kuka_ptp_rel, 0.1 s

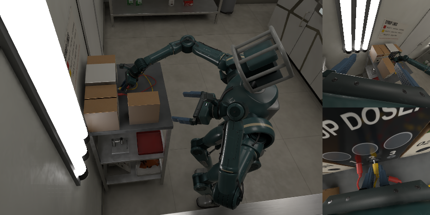R joints 95 36 -111 67 -92 43 26, 687 -254 54, 55 12 -83, 17 -99 -3, 15. L joints 97 59 -28 124 -92 95 46, 382 223 472, 84 -37 -40, -36 -93 10, 110. Torso joints 390. Base. Camera 481 813 1178, -3 -63 -77, -100 -2 5

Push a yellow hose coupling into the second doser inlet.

R: PTP_REL {A1 -0.19, A2 -0.41, A3 0.30, A4 -0.96, A5 0.43, A6 0.07, A7 -0.75}
R: GRIP(0.0)
L: PTP_REL {A1 0.22, A2 0.00, A3 0.09, A4 0.14, A5 0.15, A6 0.16, A7 0.18}
